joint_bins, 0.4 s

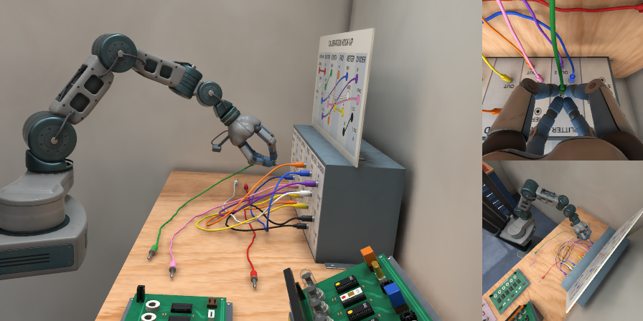R joints -75 66 30 88 23 17 -30, 708 120 144, 68 -28 -67, 71 47 52, 12, tips 0 -19 156, 18 0 156, 0 11 153, -9 0 152. Torso joints 551. Base. Camera 87 -1054 447, 40 89 -23, 92 -39 6

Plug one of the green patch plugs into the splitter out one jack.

136 125 133 122 125 128 125 0 128 127 128 129 128 129 128 130 129 127 128 129 128 128 128 128
